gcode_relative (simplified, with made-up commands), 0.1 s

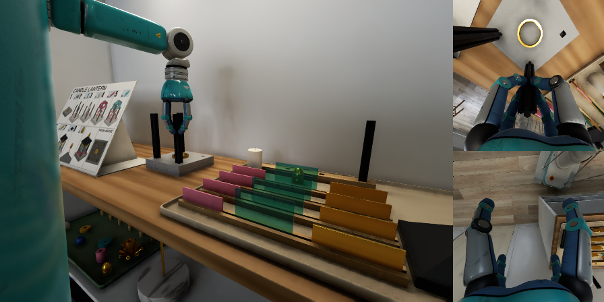R 353 -247 1051, 0 0 -100, 50 86 0, 126, tips 0 -73 123, 72 0 123, 0 72 123, -72 0 123. L 377 588 926, -4 0 -100, 96 27 -4, 12, tips 0 13 122, 13 0 123, 0 -13 123, -13 0 123. Base. Head 51 12. Camera 136 72 986, 61 76 -21, 78 -63 0

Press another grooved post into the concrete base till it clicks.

T2 G91 G1 X-0.7 Y-0.7 Z9.4 A0.0 B0.0 C0.0 S16.6
T2 M100 (thumb) 0.0 2.2 -0.7
T2 M100 (index) 2.0 0.0 -0.6
T2 M100 (middle) 0.0 -2.1 -0.5
T2 M100 (ring) -1.2 0.0 -0.6
